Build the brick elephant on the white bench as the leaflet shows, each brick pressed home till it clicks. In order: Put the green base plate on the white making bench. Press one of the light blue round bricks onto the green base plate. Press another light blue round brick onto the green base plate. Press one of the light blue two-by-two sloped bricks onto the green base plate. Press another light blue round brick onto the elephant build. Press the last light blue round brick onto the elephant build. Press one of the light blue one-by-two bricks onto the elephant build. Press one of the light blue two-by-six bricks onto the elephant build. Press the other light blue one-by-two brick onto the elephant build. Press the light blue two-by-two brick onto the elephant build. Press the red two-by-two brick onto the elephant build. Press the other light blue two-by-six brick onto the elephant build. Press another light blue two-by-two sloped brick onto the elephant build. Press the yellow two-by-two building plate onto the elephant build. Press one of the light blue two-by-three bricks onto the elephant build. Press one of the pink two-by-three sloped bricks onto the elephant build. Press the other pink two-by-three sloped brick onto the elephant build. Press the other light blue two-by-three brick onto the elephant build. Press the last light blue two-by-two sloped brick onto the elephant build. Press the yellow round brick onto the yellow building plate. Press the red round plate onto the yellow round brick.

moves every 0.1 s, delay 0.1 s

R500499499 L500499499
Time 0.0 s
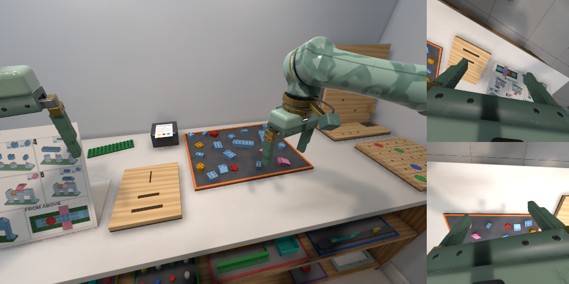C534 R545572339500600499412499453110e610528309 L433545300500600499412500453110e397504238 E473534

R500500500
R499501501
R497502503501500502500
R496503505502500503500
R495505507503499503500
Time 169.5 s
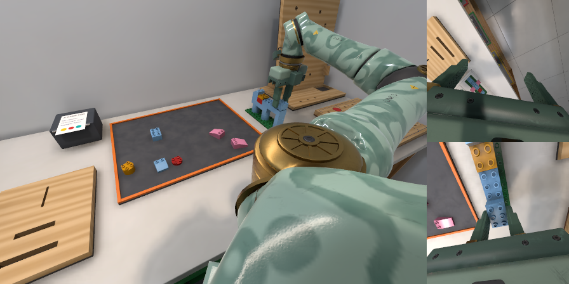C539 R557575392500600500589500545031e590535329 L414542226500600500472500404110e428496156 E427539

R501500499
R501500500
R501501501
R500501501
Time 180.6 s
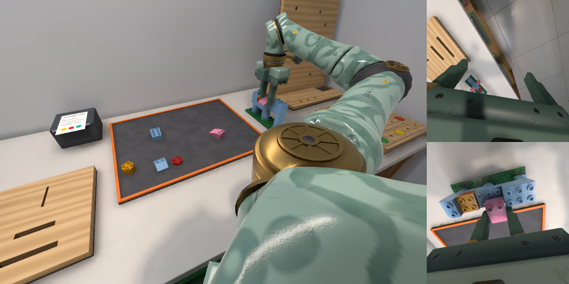C539 R546575398499600498545499411031e583535338 L415542226500600500472500404110e428496156 E427539

hold
R502502501
R501502502
R499501501
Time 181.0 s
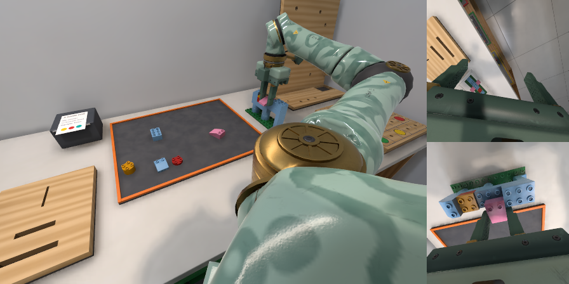C539 R547575398499600498545499411031e584535338 L415542226500600500472500404110e428496156 E427539

R498501499
hold
R500502498
R501504499
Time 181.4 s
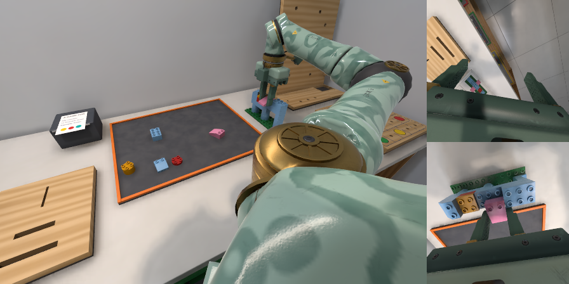C539 R546576398499600498545499411031e583535338 L415542226500600500472500404110e428496156 E427539

R501505500
R501505500
R500505500
hold
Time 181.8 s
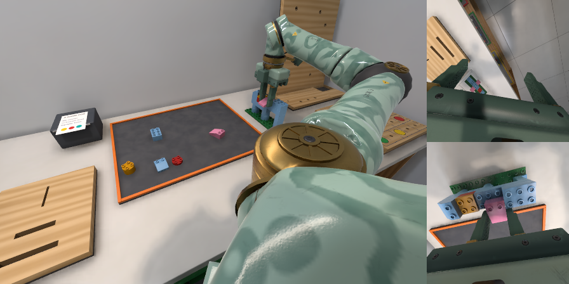C539 R547576398499600498545499411031e584536338 L415542226500600500472500404110e428496156 E427539

R500503500
R501502500
R501501500
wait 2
R500501500500501500527
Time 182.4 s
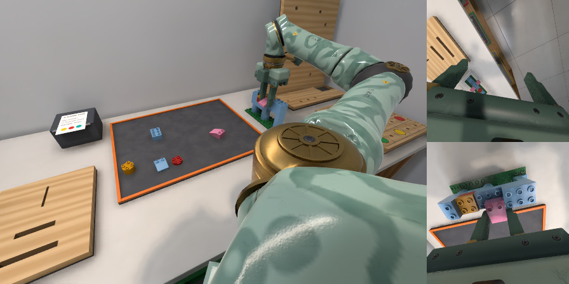C539 R547576398499600498545499411031e584536338 L415542226500600500472500404110e428496156 E427539

hold
hold
hold
R501493500
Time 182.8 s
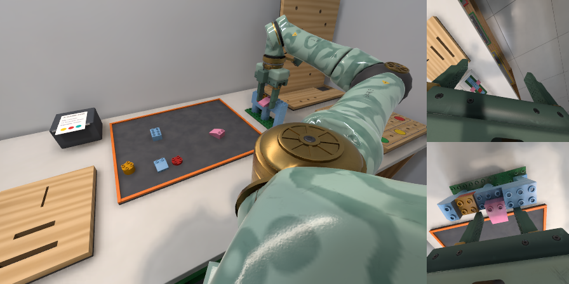C539 R546577398499600498544499410058e584536338 L415542226500600500472500404110e428496156 E427539

R500482500
R498475499500493500500e497487501
R496475497500482500500e496485502
R491480495500475500500e496485501
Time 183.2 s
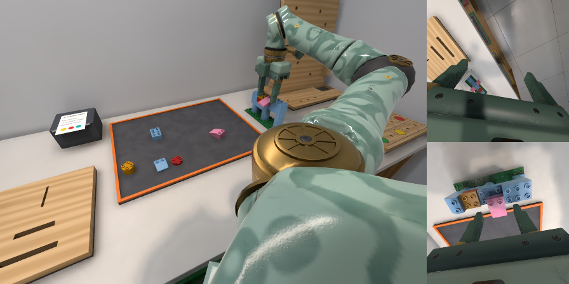C539 R546570398499600498548499412058e583532338 L415542226500600500472500404110e428496156 E427539

R484487492500473500500e496489502
R477493490500472500500
R474498488500472500500
R473502487500471500500
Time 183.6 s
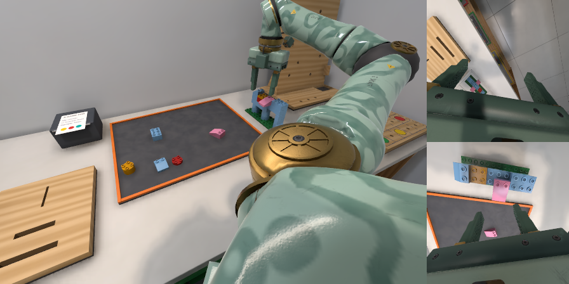C539 R539564395500600498579499438058e581527339 L415542226500600500472500404110e428496156 E427539

R473504487500472500500
R474507488500472500500e494505507
R475512489500472501500
R476515489500472501500
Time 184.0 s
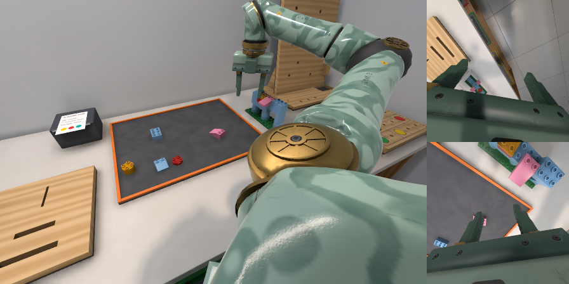C539 R528566389501600499597499478058e579527341 L415542226500600500472500404110e428496156 E427539

R477517489500472500500
R477518490500472500500
R477518490500472500500
R478518489500472501500e492508508
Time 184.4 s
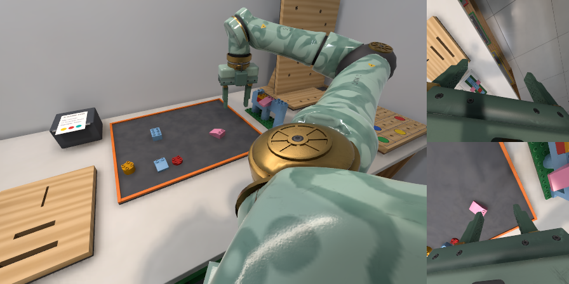C539 R517573384501600500598499521058e576529344 L415542226500600500472500404110e428496156 E427539

R478518489500472501500
R479519491500472501500
R481519492500474500500
R485517493500477500500
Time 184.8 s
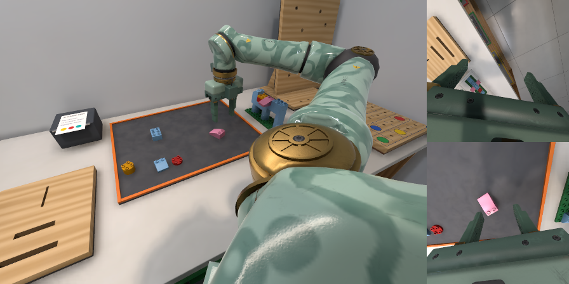C539 R507582380501600500580500560058e572531348 L415542226500600500472500404110e428496156 E427539

R491513495500483501500
R496508497500490501500
hold
R500500499500499500500
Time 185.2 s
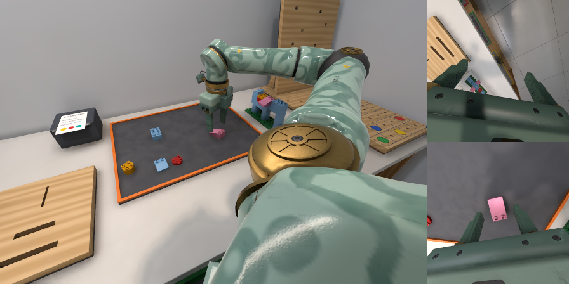C539 R503588378500600500561500579058e570532350 L415542226500600500472500404110e428496156 E427539

hold
hold
R501506500
R501513500e499505501
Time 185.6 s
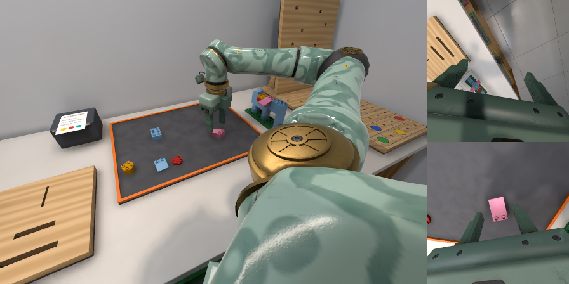C539 R502588377500600500560500580058e569532350 L415542226500600500472500404110e428496156 E427539

R500515500e500507501
R500514499
R500509499
R500504500
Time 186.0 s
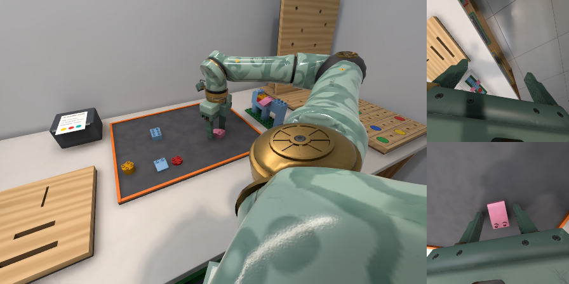C539 R502595377500600500560500580058e569534350 L415542226500600500472500404110e428496156 E427539

hold
hold
R501499499500500500460
R501499499500500500460
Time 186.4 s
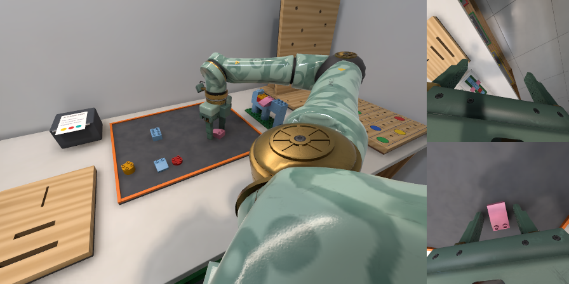C539 R502596377500600500560500580058e569534350 L415542226500600500472500404110e428496156 E427539

R501499500500500500460
R500500500500500500490
R500500500500500500490
R500499500500500500490
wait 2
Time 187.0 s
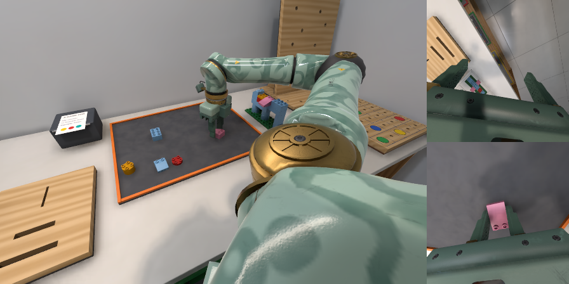C539 R502595377500600500560500580031e569534350 L415542226500600500472500404110e428496156 E427539

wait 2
R501488499
R502476500500503500500
R505470502500513500500
R509470504500522500500
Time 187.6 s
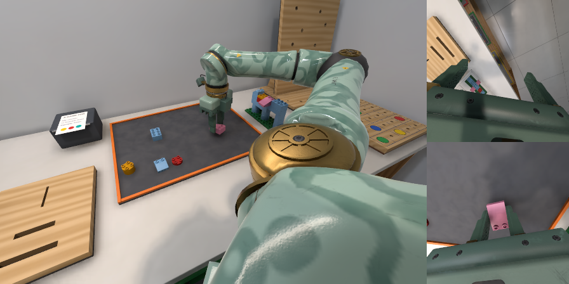C539 R503589378500600500564500577031e570533350 L415542226500600500472500404110e428496156 E427539

R517472508500527500500e508498494
R524474511500529500500
R527477512500528500500
R529477513500528500500
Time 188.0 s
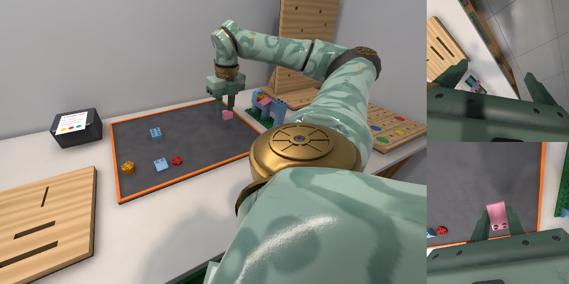C539 R511577381500600500589500545031e573531347 L415542226500600500472500404110e428496156 E427539

R529478513500528500500
R529479513500528500500e508494491
R530480513500528500500e507495492
R531483514500528500500e507494492
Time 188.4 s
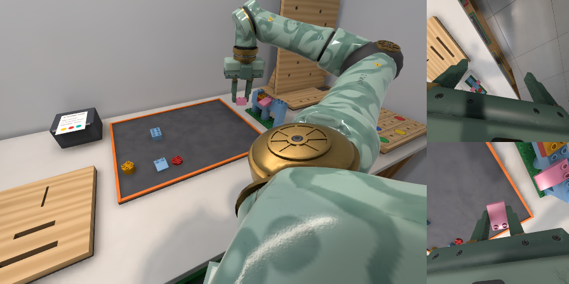C539 R524567387499600500600501503031e578528342 L415542226500600500472500404110e428496156 E427539

R532489515501528499500e506495493
R534495515501528499500e506499494
R534499515500528500500
R536501516500528500500
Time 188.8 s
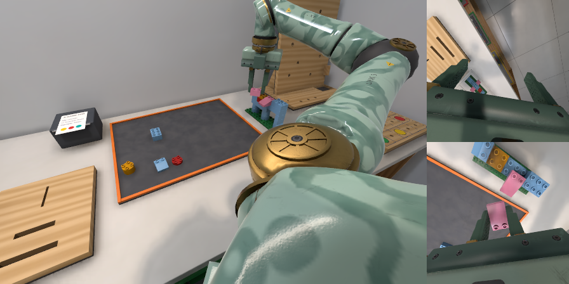C539 R538563394500600500592500461031e581526339 L415542226500600500472500404110e428496156 E427539

R535502516501528500500
R534503516501528499500
R532505514500527499500
R526508511500525500500e501508501
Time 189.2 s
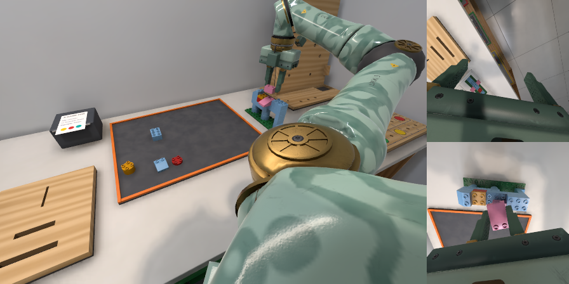C539 R552565402500600500567500426031e582527338 L415542226500600500472500404110e428496156 E427539

R518509508501520500500e501511502
R510509505501513499500
R504505502500507499500
hold
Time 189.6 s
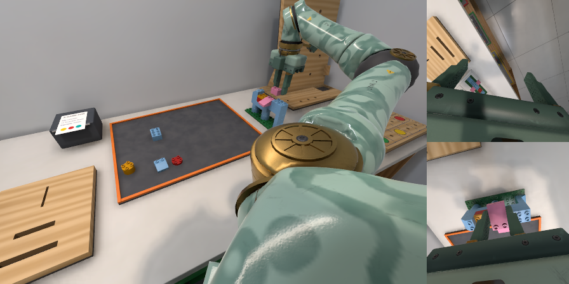C539 R559568405500600500545500411031e583530338 L415542226500600500472500404110e428496156 E427539

hold
R500503499
R500507500
R500510500
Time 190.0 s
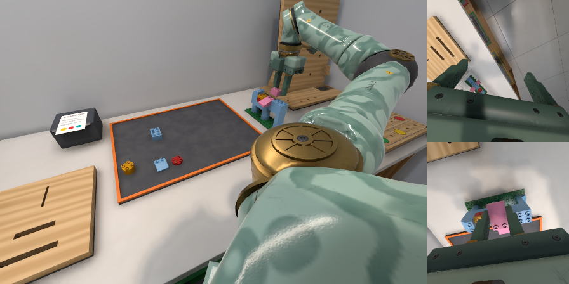C539 R559570405500600500544500410031e583531338 L415542226500600500472500404110e428496156 E427539

R499511499
R499510498
R500508497
R500505498
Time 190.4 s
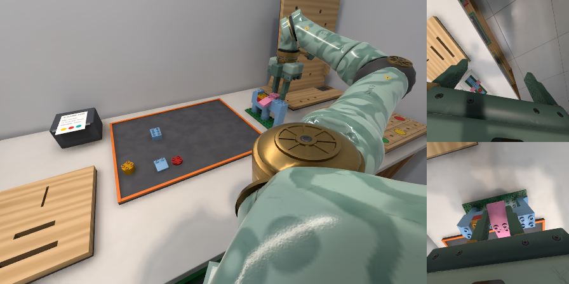C539 R559574404500600500544500410031e583533338 L415542226500600500472500404110e428496156 E427539

R501503499
R501501498
hold
R502501500
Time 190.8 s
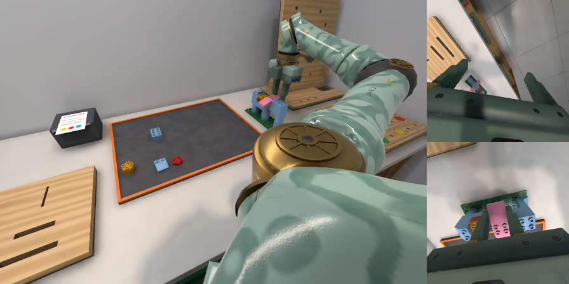C539 R559575404500600500544500410031e584534337 L415542226500600500472500404110e428496156 E427539

R502501501
R500501502
R499501502
R499501500
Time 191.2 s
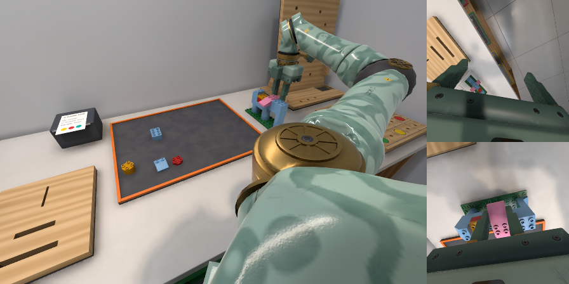C539 R559576404500600500544500410031e584534338 L415542226500600500472500404110e428496156 E427539

R499501498
R500502498
R501504499
R501505500
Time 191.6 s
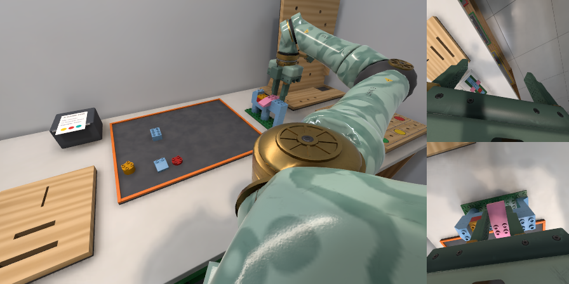C539 R559576404500600500544500410031e584534337 L415542226500600500472500404110e428496156 E427539

R501505501
hold
hold
R501503501
R501502501
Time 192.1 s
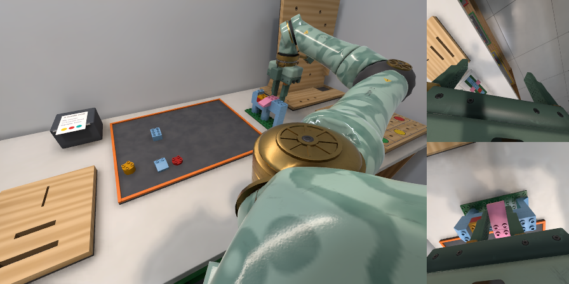C539 R559576404500600499544499410031e584535338 L415542226500600500472500404110e428496156 E427539

R501501501
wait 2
R501501500501500500527
hold
R501501500500500500500
hold
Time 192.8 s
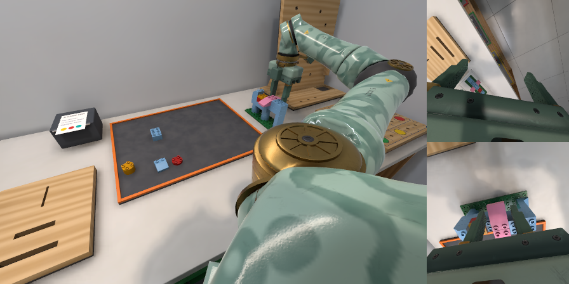C539 R559577404500600500544500410058e584535337 L415542226500600500472500404110e428496156 E427539

R500493500
R500481500
R493473498500495500500e496487502
R480469494500487500500e494484504
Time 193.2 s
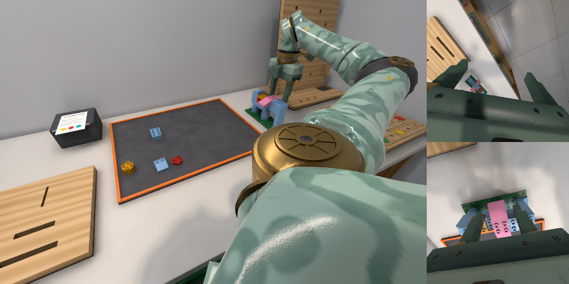C539 R559573404500600500545500410058e584532337 L415542226500600500472500404110e428496156 E427539

R467475491500482500500e492486506
R456486488500480500500e491493508
R449496487500480500500e489499511
R448499486500481500500e486502514
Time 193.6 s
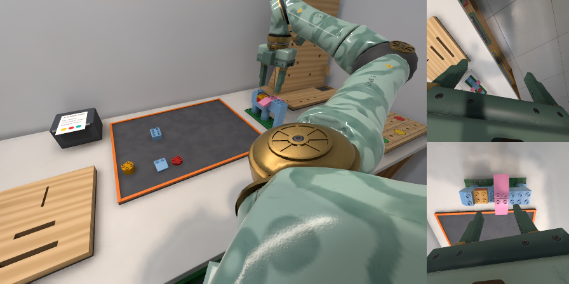C539 R545563400500600500565500424058e580527340 L415542226500600500472500404110e428496156 E427539

R449500486500481500500
R449504486500481501500
R449508486499481501500
R449510486499481501500
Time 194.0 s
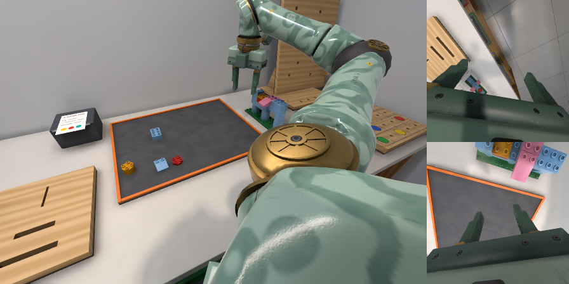C539 R523563394501600501584500446058e574528346 L415542226500600500472500404110e428496156 E427539

R450512487500481501500
R450513487500482501500e471513519
R450513486500481500500
R450514486500481500500
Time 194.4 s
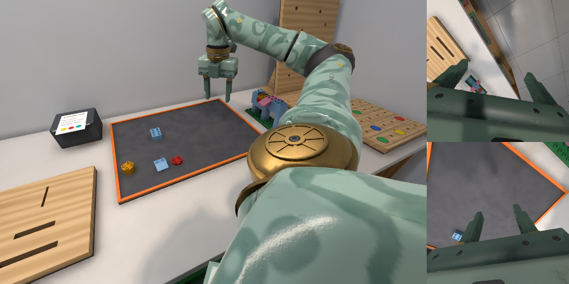C539 R501569388500600500596500472058e562532354 L415542226500600500472500404110e428496156 E427539

R451515486500482501500
R451516487500481501500
R452516487500481501500
R451516487500481501500
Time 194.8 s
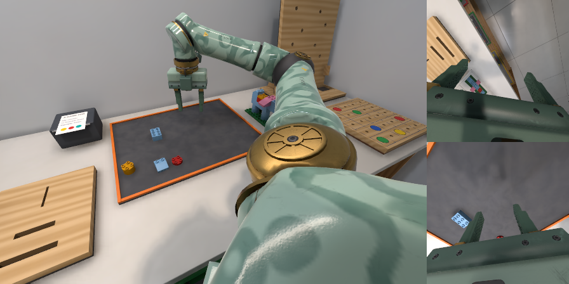C539 R479575381501600500600499501058e546537361 L415542226500600500472500404110e428496156 E427539

R452517487500482501500
R455518488500483500500
R463517490501484500500
R475515493501487501500
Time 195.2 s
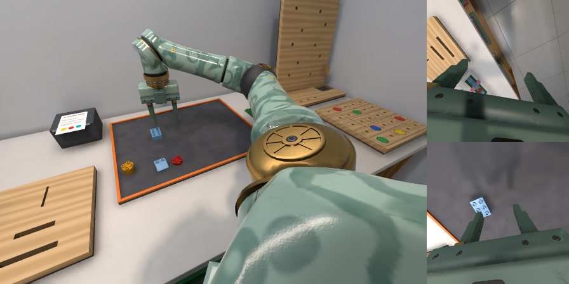C539 R458583375501600499596500529058e527545363 L415542226500600500472500404110e428496156 E427539

R487511496500492501500
R496504499
hold
hold
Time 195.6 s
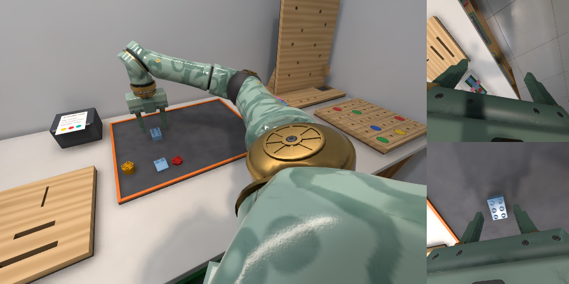C539 R450588373500600499591500541058e521547363 L415542226500600500472500404110e428496156 E427539

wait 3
R501499500
hold
hold
R501506500
R501512499500499500500
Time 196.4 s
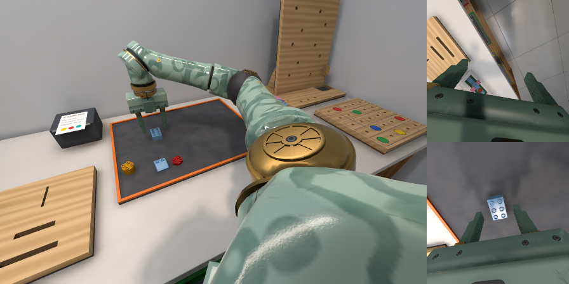C539 R450588374500600500591500541058e521547363 L415542226500600500472500404110e428496156 E427539

R501513500
R500512500
R500508499
R500503500
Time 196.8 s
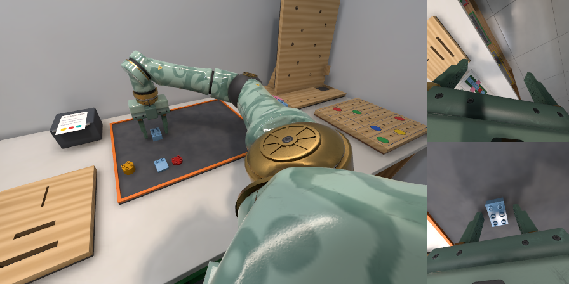C539 R451594373500600499591500542058e522549363 L415542226500600500472500404110e428496156 E427539

R501500500
hold
hold
R500499500501500500460
R500499500501500500460
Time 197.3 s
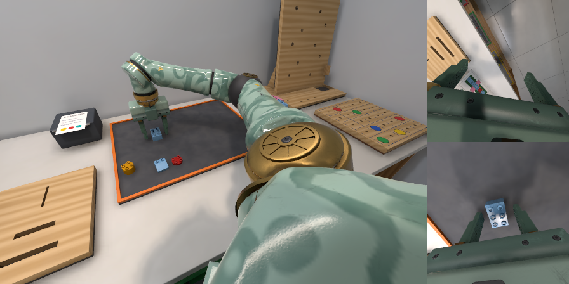C539 R451595373500600500591500542058e522549363 L415542226500600500472500404110e428496156 E427539

R501499499500500500462
hold
hold
hold
R501489500
